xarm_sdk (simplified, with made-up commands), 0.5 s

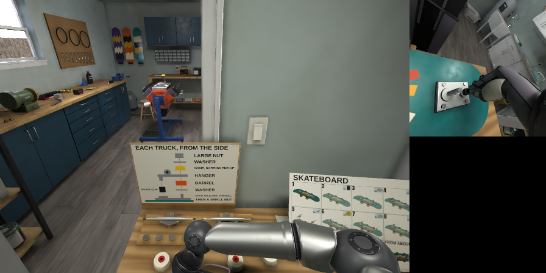R 350 71 112, 1 0 -100, -71 71 -1, 0, tips 13 36 104, 19 41 105, 5 40 104, -8 35 49. Base. Head 0 25. Camera 144 -1 673, 90 0 -43, 0 -100 0
arm.set_servo_cartesian([349.8, 70.5, 111.5, -179.4, 0.5, -135.1])
arm.set_gripper_position(0)
arm.move_thumb(12.9, 36.5, 103.9)
arm.move_index(19.4, 41.2, 105.1)
arm.move_middle(5.2, 39.8, 104.4)
arm.move_ring(-8.3, 35.1, 48.6)
base.move(0.0, 0.0, 0.0)
head.move(0.0, 25.3)

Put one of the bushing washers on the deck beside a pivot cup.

arm.set_servo_cartesian([349.2, 70.9, 138.4, -179.5, 0.5, -135.0])
arm.move_thumb(14.4, 49.5, 98.1)
arm.move_index(17.5, 34.2, 102.1)
arm.move_middle(4.3, 33.8, 100.4)
arm.move_ring(-8.3, 36.4, 46.9)
base.move(-0.1, 0.2, 0.0)
